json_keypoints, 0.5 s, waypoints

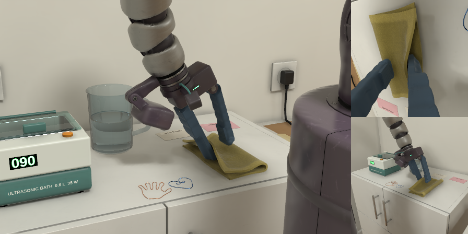R 542 -38 22, 2 -47 -88, -3 88 -47, 32. Camera -333 451 421, 86 -40 -31, -42 -91 0
{"arm": {"points": [539.0, 18.5, 127.5, 542.7, -60.8, 33.8, 540.9, -14.9, 9.3]}}

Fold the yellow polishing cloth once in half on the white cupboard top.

{"arm": {"points": [531.6, 27.8, 170.5, 534.5, -45.8, 61.5, 530.7, 60.4, 43.0]}}
